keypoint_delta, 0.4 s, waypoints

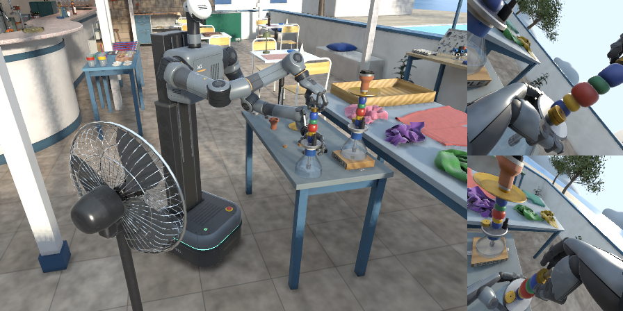R 350 465 1375, 5 100 5, 81 -1 -58, 36, tips 17 20 124, 26 73 125, 6 73 124, -13 40 66. L 348 649 1385, -51 9 -86, -86 -12 50, 80, tips 19 -1 126, 29 -105 124, 6 -88 125, -17 -97 121. Base. Camera 1492, -1 45 89, 100 1 0

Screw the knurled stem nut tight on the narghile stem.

R505502495478499488504502521t500500500i500500500m500500500r500500501 L500504500513502493488499508t502459498i498528505m500501500r500500500 B500500500
